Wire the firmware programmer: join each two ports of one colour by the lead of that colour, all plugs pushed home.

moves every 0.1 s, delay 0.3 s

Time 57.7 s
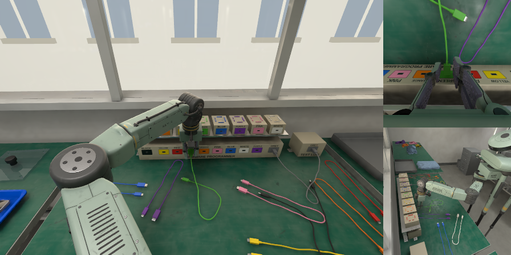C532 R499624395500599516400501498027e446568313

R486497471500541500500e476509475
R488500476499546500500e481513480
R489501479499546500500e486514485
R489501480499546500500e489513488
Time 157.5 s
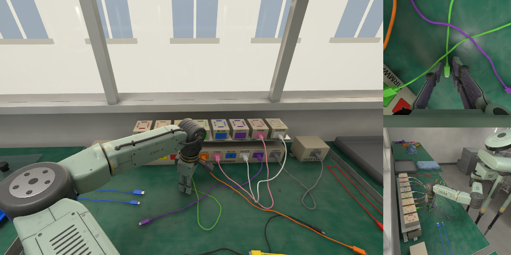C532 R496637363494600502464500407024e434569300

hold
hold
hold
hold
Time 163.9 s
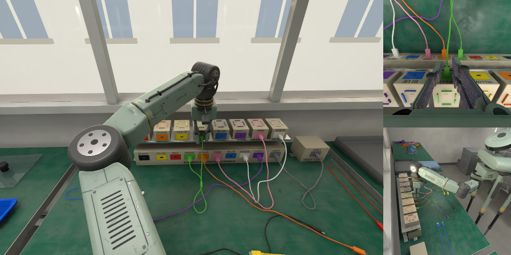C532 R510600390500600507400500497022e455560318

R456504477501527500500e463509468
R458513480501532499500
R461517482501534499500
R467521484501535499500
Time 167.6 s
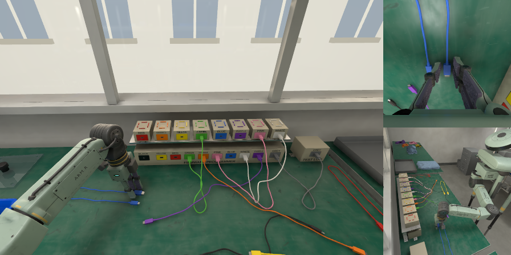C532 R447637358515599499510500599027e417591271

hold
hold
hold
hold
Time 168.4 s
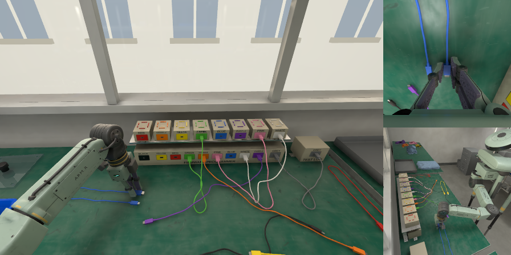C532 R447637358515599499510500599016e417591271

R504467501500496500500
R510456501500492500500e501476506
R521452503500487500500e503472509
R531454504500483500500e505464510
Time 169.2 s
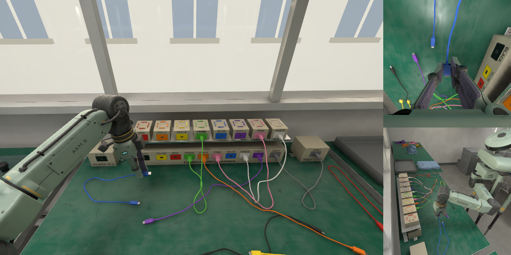C532 R459610359514599503483500599016e420571276

R547480506500474500500e515475518
R549484506500473500500e516481521
R550490506500473499500
R550497507500473499500
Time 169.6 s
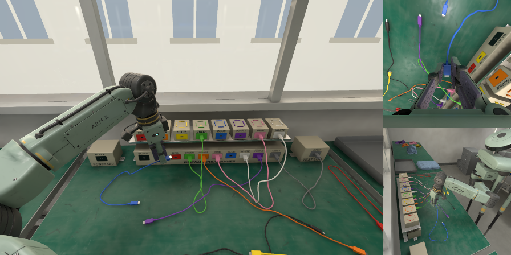C532 R477598361513599507452500588016e424562281

R551503506500473500500
R552508507501473500500e525492530
R550515507501474499500e525507535
R549521506500475499500e527509535
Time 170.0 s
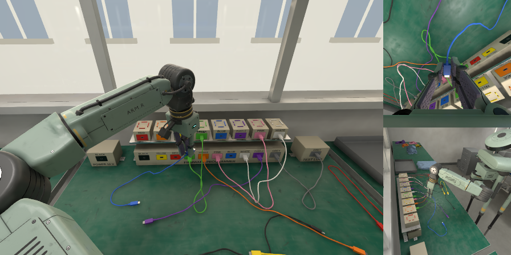C532 R500595364509599512421500561016e432554291

R548527506500476499500e531503532
R546530507501478500500e533500529
R544533511501481500500e535504529
R539535516500484499500e535509528
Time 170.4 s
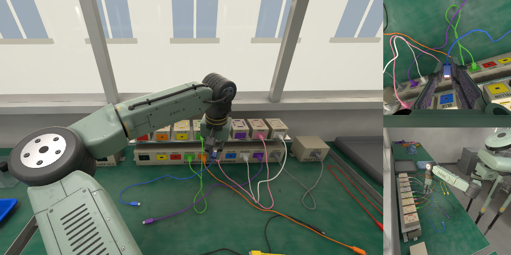C532 R524605367503599514403500523016e447553309

R528531521500489499500
R518527525501494499500
R508521525
R501515522
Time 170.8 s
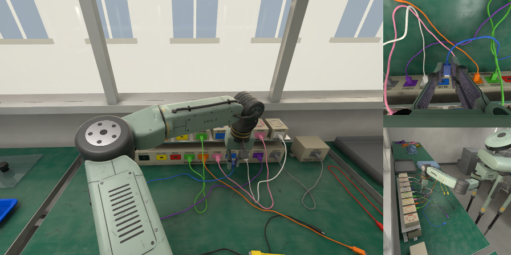C532 R540618372500599514400499501016e459555318

R498509516
R499506510
hold
hold
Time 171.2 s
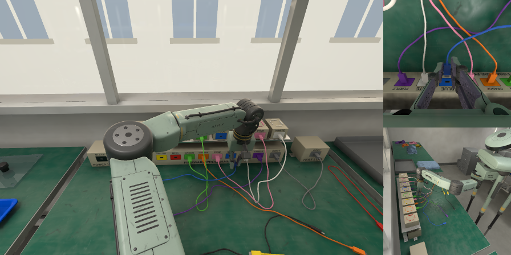C532 R543626382500599515400500498016e467562325

hold
hold
hold
R499500505500499501500
R498500509
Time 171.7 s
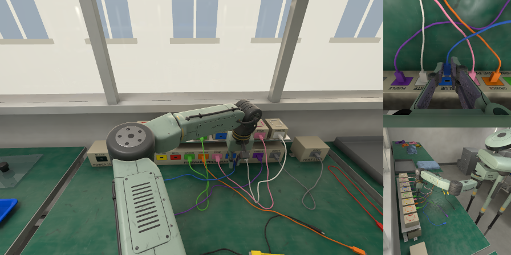C532 R543627384500599515400500498016e467563325

R499500509e506498502
R500500507
R500499505
R500500505
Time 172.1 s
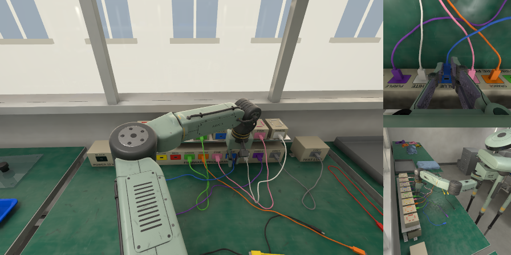C532 R543627386499599515400499497016e468563326

R500500506
R500500506
R499500505
hold
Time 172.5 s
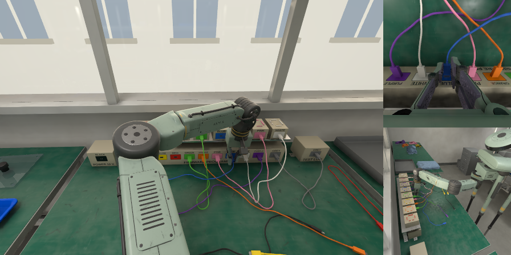C532 R543627389499599514400499497016e470563327

hold
R499500507
R499500509
R499500509
R499500508
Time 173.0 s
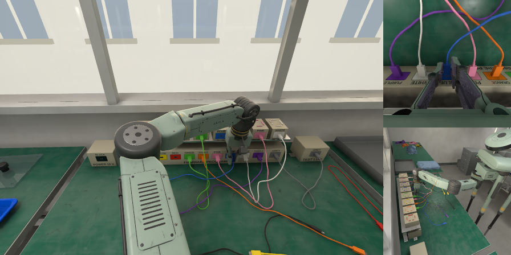C532 R543627389499599514400499497016e471563327

hold
R499500508
hold
hold
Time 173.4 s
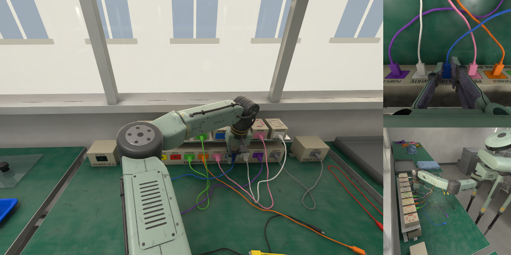C532 R543627390499599513400499497016e472564328

R499500504
R499500500
R499500499
hold
hold
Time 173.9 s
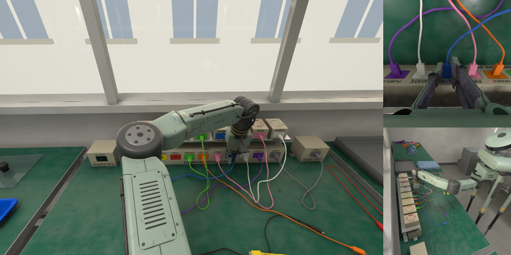C532 R543627390499599514400499497016e471564327

R499500500500499500510
hold
hold
hold
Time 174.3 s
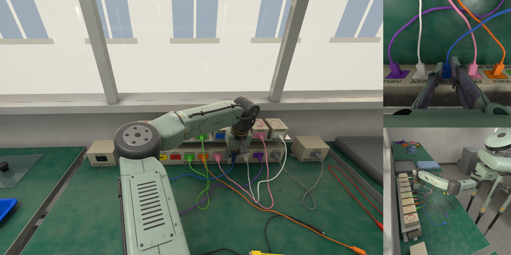C532 R543627390499599515400500497016e470564327

hold
hold
hold
hold
R500492497
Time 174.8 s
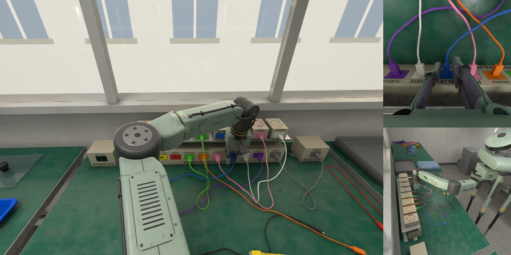C532 R543627390499599515400500496026e470564327

R498483492500500500514e496488495
R490472485500497500500e488481489
R481465478499493500500e481477484
R472461474499486500500e476480481
R468462473499479500500e473490481
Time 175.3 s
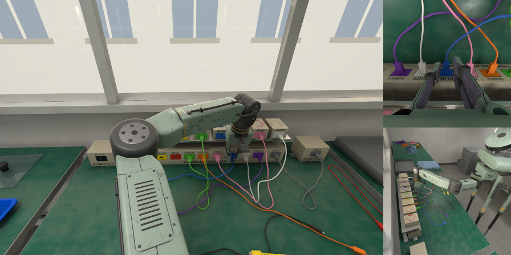C532 R542622387499599515400500496028e469561326

R464466472498474500500e473489478
R462472471498471500500e474483474
R460481469498468499500e473482470
R459489468497466499500e470495472
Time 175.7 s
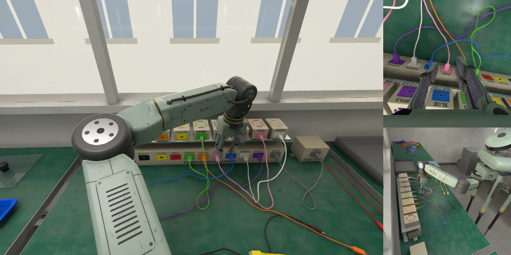C532 R527603374495599514406500466040e456552315

R459500468497465499500e469508475
R459509469498465499500
R459516468498464499500
R460520469498465498500
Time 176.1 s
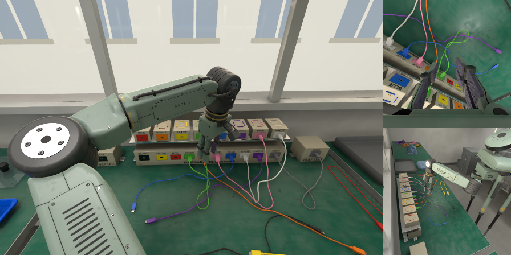C532 R512598363492599509428500431040e447548306

R460525470499466498500e473505460
R462528471499469499500e476505460
R464530471499473499500e478509461
R465531473499477499500e480511461
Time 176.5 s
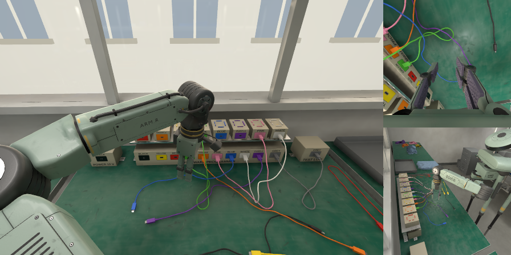C532 R494605349492600503473500404040e433551291

R470527477499483499500
R476522481500489500500
R484515487500495500500
R491509493
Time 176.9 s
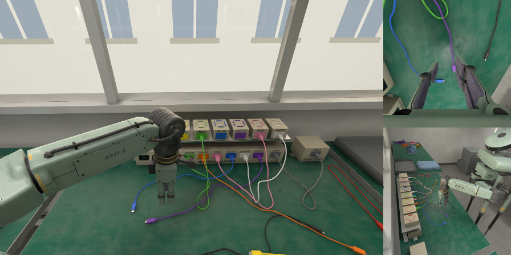C532 R477619336493600498514499401040e421556270

R496504497
R499501499
hold
hold
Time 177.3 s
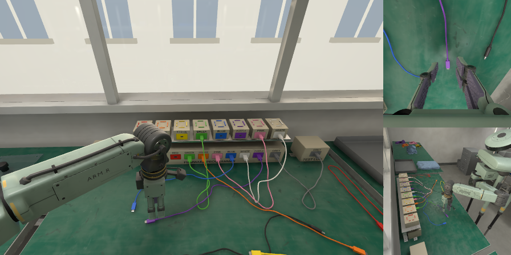C532 R473624332494600498519500402040e419559264

hold
R497508499500498500483
R495517499500496500500
R494523499500496500500
R495524499500497500500e497508498
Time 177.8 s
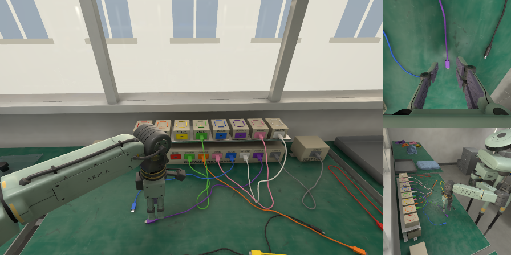C532 R472625332493600498520499402040e418559264

R497520498
R499514499
R499508500
R500504500
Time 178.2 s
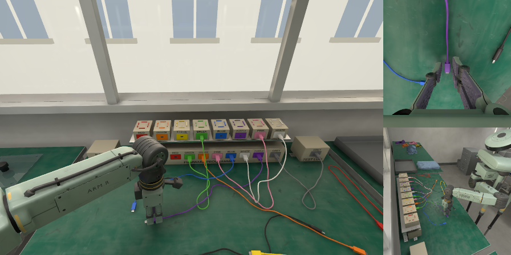C532 R470635331494600498524499403023e417563263

hold
R500501500500500500477
hold
hold
hold
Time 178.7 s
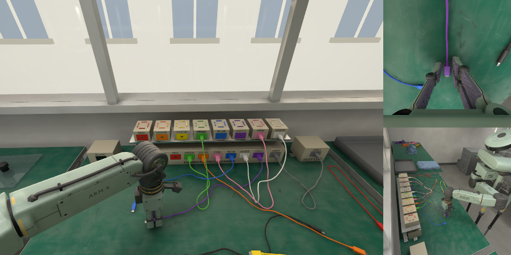C532 R470637331494600498524499403023e417564263

hold
hold
hold
hold
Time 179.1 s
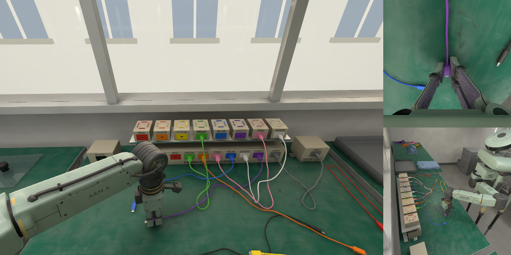C532 R470638331494600498524499403013e417564263

hold
hold
R500491501
R502481501
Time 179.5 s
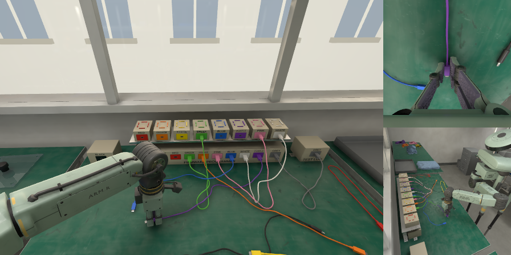C532 R470638331494600498524499403012e417564263

R509468504500505500500
R517458509500511501500e508480513
R529456515500518501500e513479527
R538462520500524500500e516484536
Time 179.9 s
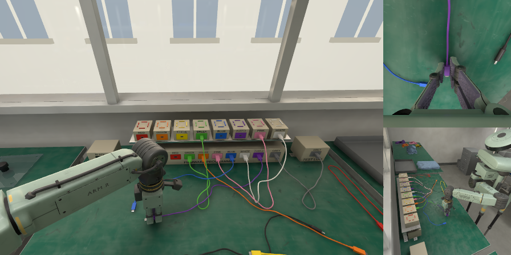C532 R470634332494600498524499403012e417563263

R543467523500529500500e519488542
R545471523500532500500e522492544
R544476523500532499500e523495541
R545478524500534499500
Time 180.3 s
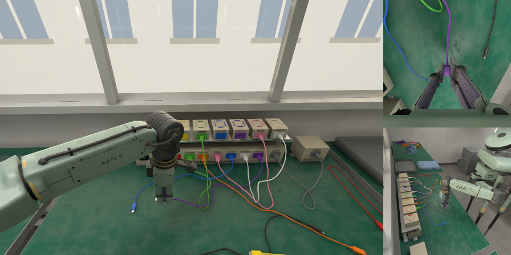C532 R482616338493600500499500400012e423555273

R545482524500535500500
R547484525500536500500
R547487525501534500500e534500538
R549489526501534499500e537500536
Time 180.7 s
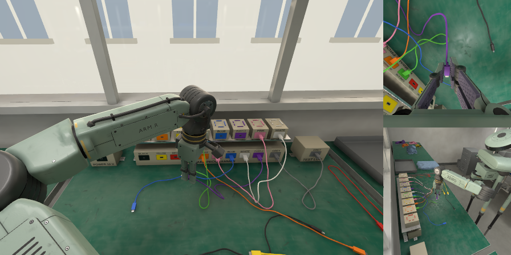C532 R504603349494600503445499416012e437552297

R549491526500532500500e539502534
R550494527501530500500e543504533
R549497529501527499500e544505530
R546501532501522499500e545505526
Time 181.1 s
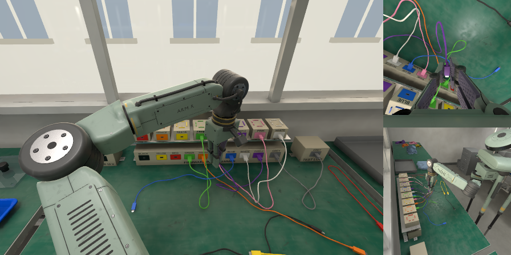C532 R522598359496600505414499450012e449553310

R535506535501515500500e540507521
R523510536501509500500e533509516
R511511533e522508510
R502511526
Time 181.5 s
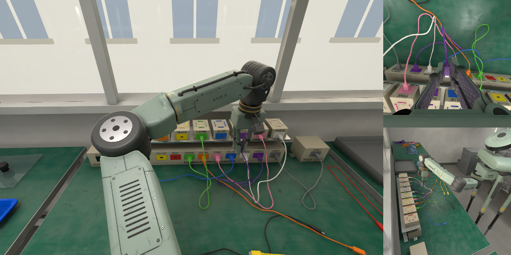C532 R546597373499600506400499491012e473555325

R499509519
R499506512
R499502505501500500500
hold
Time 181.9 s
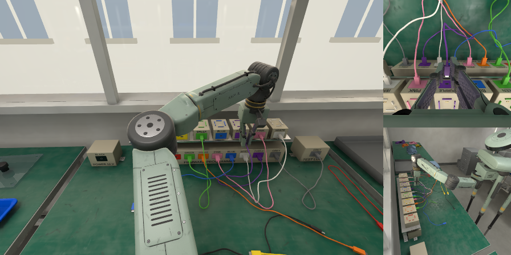C532 R551601386499600506400499496012e481559329

R499500500
hold
hold
R499500504
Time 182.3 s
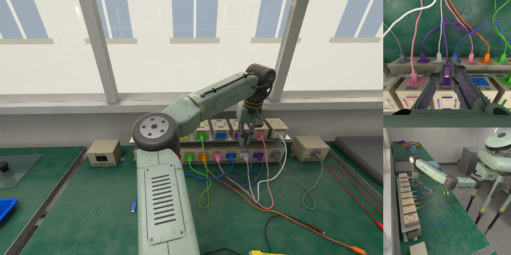C532 R551602388499600507400500497012e481559329

R499500508499500499500
R499501508
R500501507
R500500506
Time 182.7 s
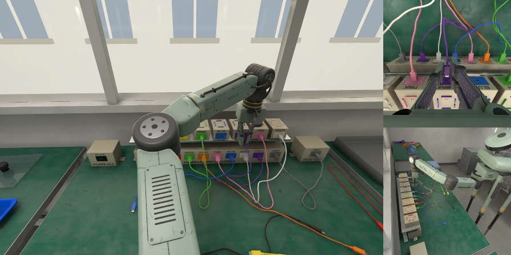C532 R550602390500600506400500496012e482559329

R500500505
R500500506
R499500507501500500500
hold
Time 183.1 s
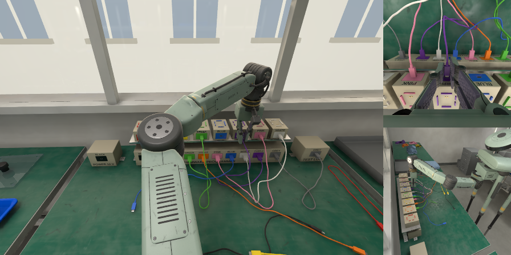C532 R550602392500600506400500497012e483560330

hold
hold
R499500507
R499500509
R499500508
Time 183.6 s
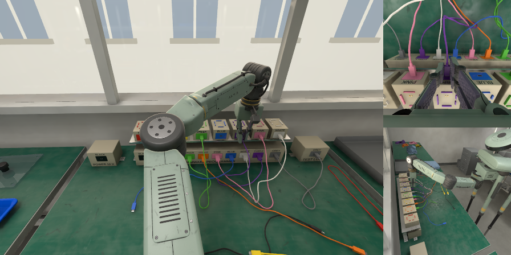C532 R550602393500600505400500497012e485560330

hold
hold
R499500503
R499500499
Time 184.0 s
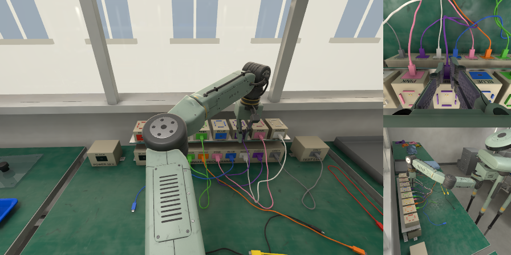C532 R550602394500600504400500497012e486560331

R499500499
hold
hold
R499500499500500501510
hold
